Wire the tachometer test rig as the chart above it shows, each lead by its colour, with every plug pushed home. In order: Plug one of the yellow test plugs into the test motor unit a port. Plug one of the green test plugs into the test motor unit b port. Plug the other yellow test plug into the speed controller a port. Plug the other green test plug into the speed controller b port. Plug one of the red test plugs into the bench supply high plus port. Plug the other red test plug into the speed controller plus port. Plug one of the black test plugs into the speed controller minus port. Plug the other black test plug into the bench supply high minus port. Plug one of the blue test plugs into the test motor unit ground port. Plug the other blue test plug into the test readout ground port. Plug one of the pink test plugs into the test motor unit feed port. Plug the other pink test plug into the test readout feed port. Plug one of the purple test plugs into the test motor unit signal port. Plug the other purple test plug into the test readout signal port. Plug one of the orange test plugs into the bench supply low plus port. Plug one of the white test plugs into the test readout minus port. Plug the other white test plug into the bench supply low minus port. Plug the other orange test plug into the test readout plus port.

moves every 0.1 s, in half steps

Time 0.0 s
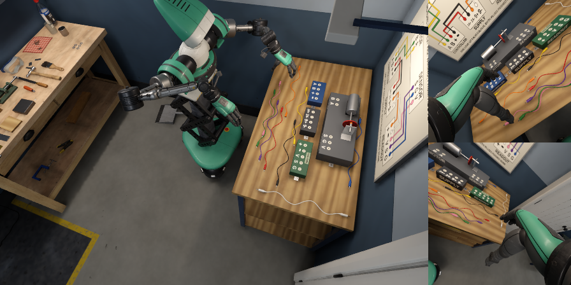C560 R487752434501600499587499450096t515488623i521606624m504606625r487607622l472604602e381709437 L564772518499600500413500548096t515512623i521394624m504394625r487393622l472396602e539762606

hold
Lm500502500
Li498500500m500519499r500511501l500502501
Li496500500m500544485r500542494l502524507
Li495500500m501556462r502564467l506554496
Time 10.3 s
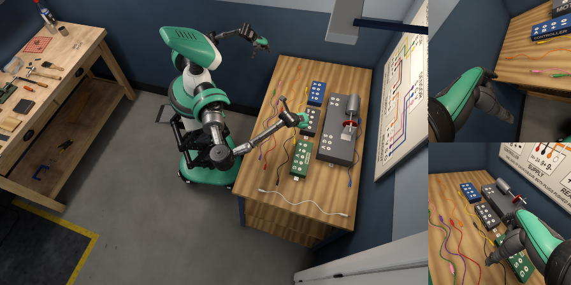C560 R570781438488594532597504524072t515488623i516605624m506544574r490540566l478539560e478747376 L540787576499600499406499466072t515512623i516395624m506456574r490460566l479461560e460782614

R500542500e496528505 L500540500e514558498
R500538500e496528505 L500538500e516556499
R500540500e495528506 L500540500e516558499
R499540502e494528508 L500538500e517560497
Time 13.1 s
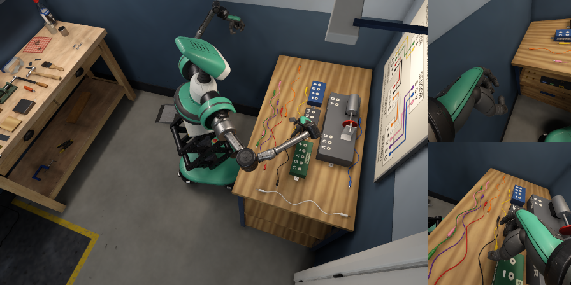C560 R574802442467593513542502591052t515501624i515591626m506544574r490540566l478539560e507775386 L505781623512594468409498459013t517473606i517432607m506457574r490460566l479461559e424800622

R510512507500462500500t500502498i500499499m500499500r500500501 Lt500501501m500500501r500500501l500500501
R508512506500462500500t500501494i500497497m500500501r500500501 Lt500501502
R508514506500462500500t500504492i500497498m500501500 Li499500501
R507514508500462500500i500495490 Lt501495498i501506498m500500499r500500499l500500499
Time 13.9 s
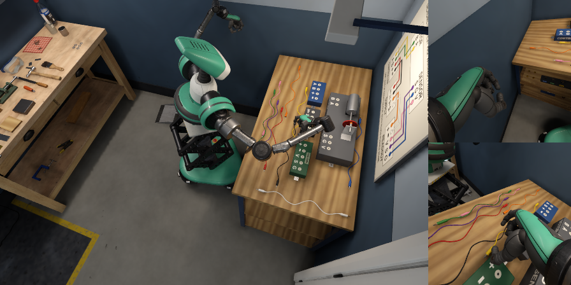C560 R578808444464593491483503599037t515512612i515583615m506544574r490540567l479539560e526783401 L505780625512594468409497459004t517467605i518439607m506457574r490460565l479461559e424800622

R507514508500460500500t500511496i501490499m500500498r500500498l500500499e531480532
R509512509500460500500t501503497i501498495m500499500r500500499l499500500e528458530
R509512509500460500500t501502497i501498494l500500501e523448529 Lt500501500
R509512509500462500500t501499498m500500501r500500501l500500501e524444532
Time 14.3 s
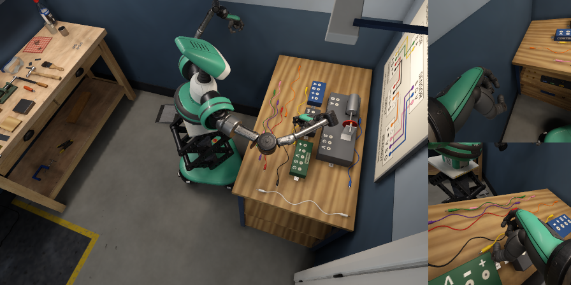C560 R580811446468593482455502589027t516518607i516577609m506543574r490540565l478539559e532776408 L505780625512594468409497459008t517470606i518436608m506457574r490460566l478461560e424800622

R507514508500462500500t500503499i500498498e521446535 L500500500
R507514508500462500500e521450540
R507514508500462500500t500509498i501490497m500500498r500500498l500500498e518454543
R507516508499462502500t501500500i500499500m500500501r499500500l500500499e517464547
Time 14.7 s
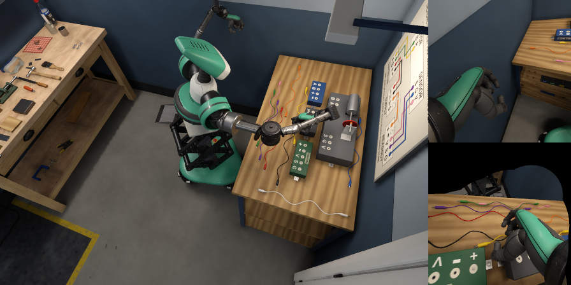C560 R582813447474593473432502574022t516521606i517574607m506544574r490540566l478539560e536765417 L505780625512594468409497459009t517470606i518436608m506457574r490460566l478461560e424800623

R507514508499460502500t501502500i501496501m500500501r499500500e515470548
R507514508500460500500i500498502m500500501r500500501e514474545
R507514508500462500500l501500501e511478543
R505514506500462500500t500503500i500496500e512482541
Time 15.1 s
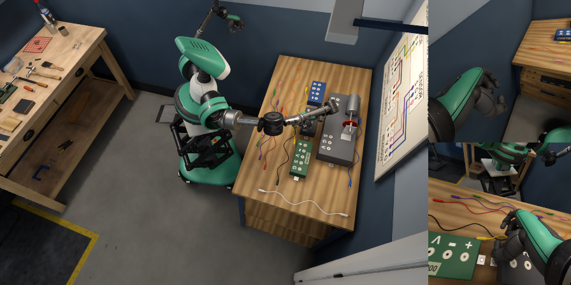C560 R584816448482593467414502551018t517523606i517569608m506544574r490540566l478539559e540760426 L505780625512594468409497459009t517470606i518436608m506457574r490460566l478461560e424800622

R507514508500462500500t500504500i500495500e510488537
R505520506500466500500
R505524506498472499500t500503500
R502524504500482500500t500502500i500499500
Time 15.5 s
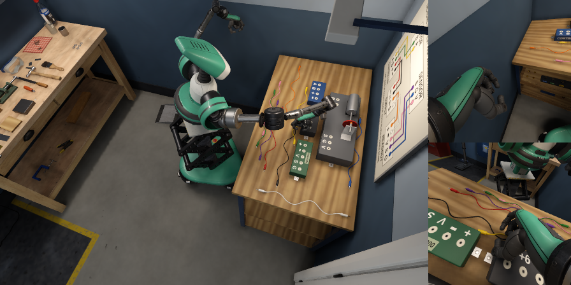C560 R585820449491592463404502529012t517527606i517565608m506543574r490540566l479539560e541759432 L505780625512594468409497459009t517470606i518436608m506457574r490460566l478461560e424800623

R502520501500490500500t500502500
Rt500503499i501494498m500500498r500500498l500500499
Rt501500500i500499500m499500500r500501500l500500499
Rt501500500m500500501r500500501l500501500
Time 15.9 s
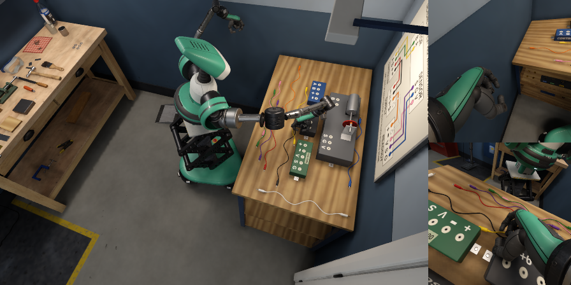C560 R586822449493592462403502524007t517530606i518561607m506543573r490540565l479539559e542760433 L505780625512594468409497459009t517470606i518436608m506457574r490460566l478461560e424800622

Rt500500501m500500501r500500501l500500501
hold
Ri500501500
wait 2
R492508494
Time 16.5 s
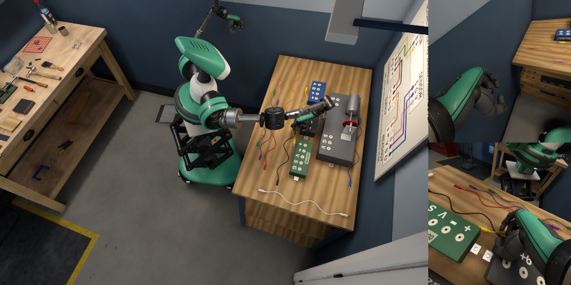C560 R586822449493592463403502525009t517530607i518564608m506543574r490540566l479539560e542760433 L505780625512594468409497459009t517470606i518436608m506457574r490460566l478461560e424800622

R484520488e493508472
R477530481501498498500e491514459
R473540476e489510460
R475540477
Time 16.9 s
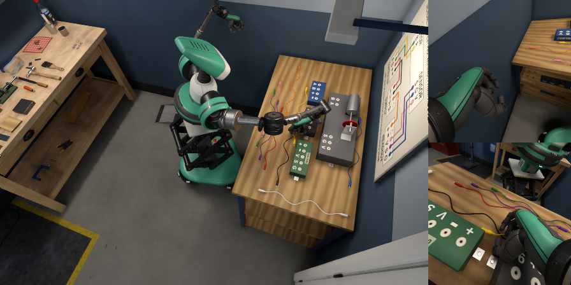C560 R582829446494593463403503524009t517530607i518564608m506543574r490540566l479539560e540762426 L505780625512594468409497459009t517470606i518436608m506457574r490460566l478461560e424800622

R479538482
R484534488
R490528493
R497520498
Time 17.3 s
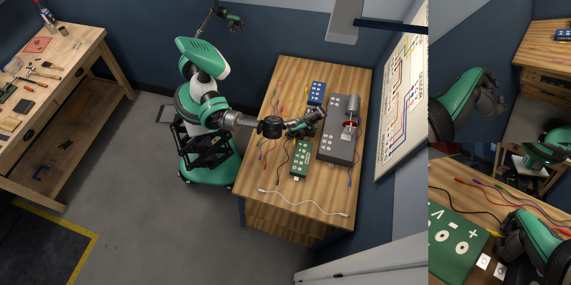C560 R578835443493593463403502524008t517530607i518564607m506543574r490540566l479539560e539764422 L505780625512594468409497459009t517470606i518436608m506457574r490460566l478461560e424800623

R500518497
R502518497
Ri499502503
hold
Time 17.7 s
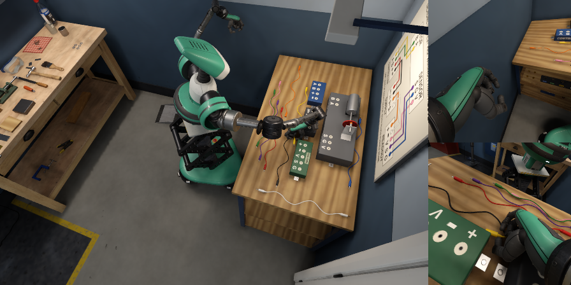C560 R578836443493593463403502524008t518530606i519563605m506543574r490540566l479539560e539764422 L504780625512594468409497459009t517470606i518436608m506457574r490460566l478461560e424800622

Ri499503504
Ri498503504
Rt500499500i498503505
Rt500503500i499501504
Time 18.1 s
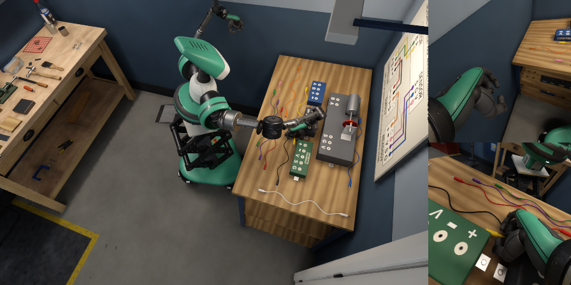C560 R578836443493593463403502524008t518530606i518563606m506543574r490540566l479539560e539764422 L504780625512594468409497459009t517470606i518436608m506457574r490460566l478461560e424800622

R502514497t500505500i500498503
R502510497i499502502
R504506495
R504500495t500502500
